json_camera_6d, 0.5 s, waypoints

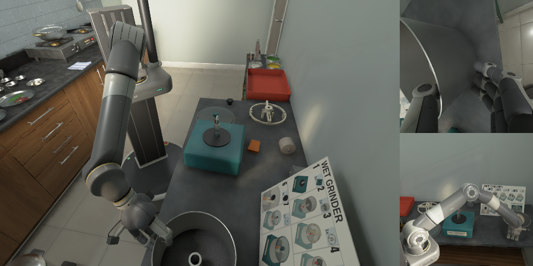R -118 331 620, 47 80 37, -73 12 67, 23, tips 0 -24 176, 30 22 178, 0 23 178, -30 23 178. Base. Camera 727, -3 -75 -66
{"arm": {"position": [-0.118, 0.331, 0.620], "rotation": [-0.485, 0.591, -0.645, -0.735, 0.124, 0.667], "gripper": 0.023, "thumb": [0.000, -0.024, 0.176], "index": [0.030, 0.022, 0.178], "middle": [0.000, 0.023, 0.178], "ring": [-0.030, 0.023, 0.178]}, "base": [0.000, 0.000, 0.000]}

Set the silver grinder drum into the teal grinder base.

{"arm": {"position": [-0.117, 0.331, 0.619], "rotation": [-0.486, 0.590, -0.645, -0.735, 0.124, 0.667], "gripper": 0.012, "thumb": [0.000, -0.018, 0.176], "index": [0.030, 0.016, 0.178], "middle": [0.000, 0.016, 0.178], "ring": [-0.030, 0.016, 0.178]}, "base": [0.000, 0.000, 0.000]}
